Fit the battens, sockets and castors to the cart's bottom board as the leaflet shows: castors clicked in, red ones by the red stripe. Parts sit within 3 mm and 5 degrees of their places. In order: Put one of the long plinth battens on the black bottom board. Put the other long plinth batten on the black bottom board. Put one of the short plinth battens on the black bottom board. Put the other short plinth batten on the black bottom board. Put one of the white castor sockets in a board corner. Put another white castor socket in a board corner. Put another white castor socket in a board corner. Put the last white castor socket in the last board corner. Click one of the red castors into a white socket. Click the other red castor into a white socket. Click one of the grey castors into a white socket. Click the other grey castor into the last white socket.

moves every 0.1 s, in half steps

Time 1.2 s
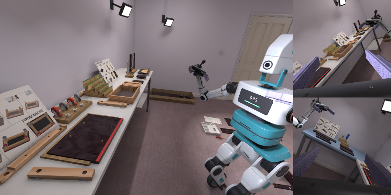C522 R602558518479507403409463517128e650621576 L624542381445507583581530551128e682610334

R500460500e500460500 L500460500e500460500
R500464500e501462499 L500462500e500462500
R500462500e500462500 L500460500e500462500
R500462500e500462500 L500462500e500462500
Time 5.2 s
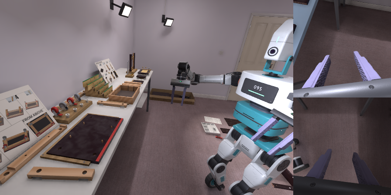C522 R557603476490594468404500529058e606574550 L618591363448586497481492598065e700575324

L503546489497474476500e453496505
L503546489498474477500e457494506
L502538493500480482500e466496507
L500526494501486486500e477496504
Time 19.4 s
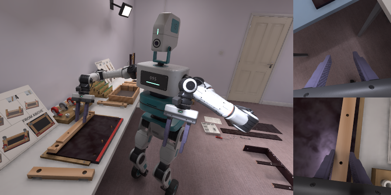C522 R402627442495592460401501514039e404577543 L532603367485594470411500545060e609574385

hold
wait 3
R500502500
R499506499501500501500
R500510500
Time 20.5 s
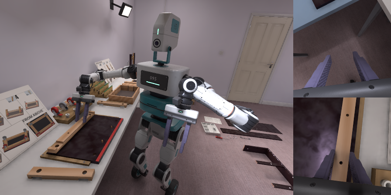C522 R402627442494591460401500514039e404578543 L532603367485594470411500545060e609574385

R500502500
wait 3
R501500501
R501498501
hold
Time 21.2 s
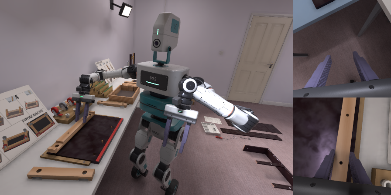C522 R402627442494592460401500514039e404578543 L532603367485594470411500545060e609574385

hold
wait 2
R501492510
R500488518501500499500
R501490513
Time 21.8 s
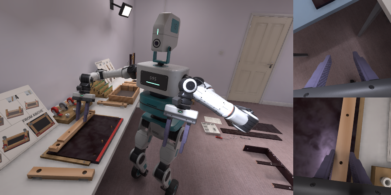C522 R402625445495592461401500514039e404576545 L532603367485594470411500545060e609574384

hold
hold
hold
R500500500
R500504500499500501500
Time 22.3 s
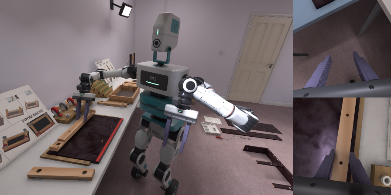C522 R402625445495592461401500514039e405576545 L532603367485594470411500545060e609574385

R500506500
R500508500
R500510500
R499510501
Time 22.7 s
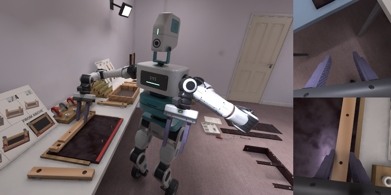C522 R402627445494592461401500514039e405577546 L532603367485594470411500545060e609574385

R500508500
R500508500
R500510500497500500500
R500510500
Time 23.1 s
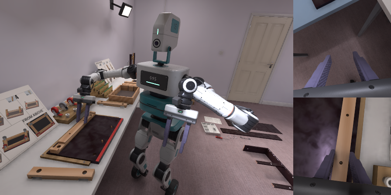C522 R402630445494592460401500514039e405577546 L532603367485594470411500545060e609574385

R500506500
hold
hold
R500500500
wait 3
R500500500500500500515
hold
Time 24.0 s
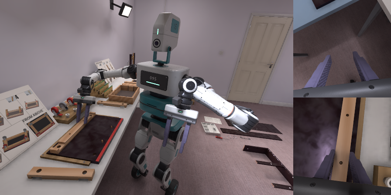C522 R402630445495591460401500514039e405577547 L532603367485594470411500545060e609574384

hold
hold
hold
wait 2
R500494500
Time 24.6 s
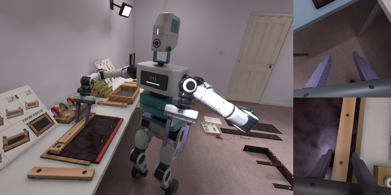C522 R402630445494591460401500514054e405577547 L532603367485594470411500545060e609574385

R500484500501500501500
R500470500
R497458505
R480454529501500499500
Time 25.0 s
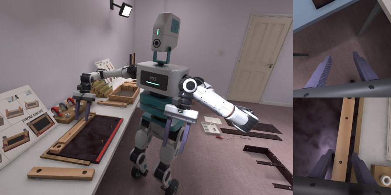C522 R402624445494592460401499514054e405575546 L532603367485594470411500545060e609574385

R462454556504500499500
R448464577506500500500
R442480588507500499500
R439488590506500497500
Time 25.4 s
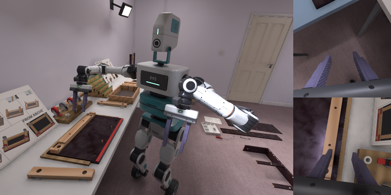C522 R391616461494593464401499514054e408565559 L532603367485594470411500545060e609574385

R439490590507500499500
R439490590507500499500
R440492592507500499500
R440492592507500499500
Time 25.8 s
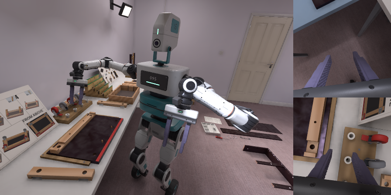C522 R378614482496595468401500514054e415553570 L532603367485594470411500545060e609574385

R439490590507500499500
R439490590507500499500
R437492592508500500500
R438492593508500500500e507496507
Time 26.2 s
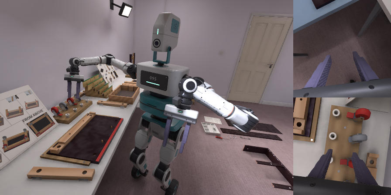C522 R364612502496596473401500514054e419548574 L532603367485594470411500545060e609574385

R440492592507500499500e503502503
R440490589506500500500e499504499
R439494590508500500500
R437500589508500500500
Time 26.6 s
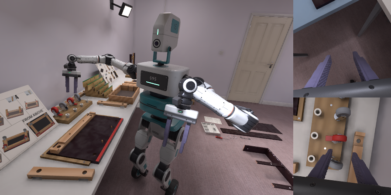C522 R352610520497597476401500514054e419549573 L532603367485594470411500545060e609574384

R439514587508500500503
R449542575
R460564557506500500504
R476562533
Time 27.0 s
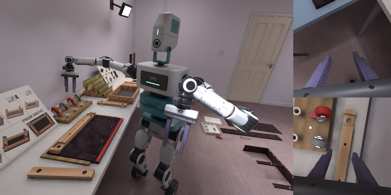C522 R339618540498598481401500513058e414555569 L532603367484594470411500545060e609574384

R489548512
R498524504
R500508500
hold
